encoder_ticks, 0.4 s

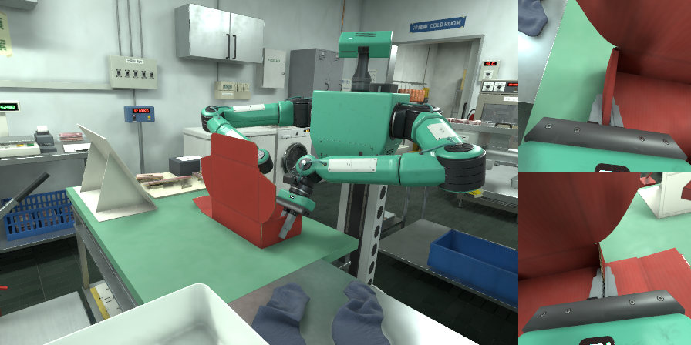R joints 84 44 -110 123 -160 81 -74, 590 -197 43, 77 -13 -62, -17 -99 -1, 2. L joints 80 29 -99 111 44 -74 82, 597 53 27, 53 -7 -84, -14 -99 0, 9. Torso joints 622. Base. Camera 1260 537 427, -73 -63 -26, -66 75 4
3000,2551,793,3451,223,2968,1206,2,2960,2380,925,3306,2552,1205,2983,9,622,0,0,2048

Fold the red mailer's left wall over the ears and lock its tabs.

3008,2556,794,3467,234,2975,1199,25,2951,2378,920,3299,2546,1215,2983,0,620,0,0,2048
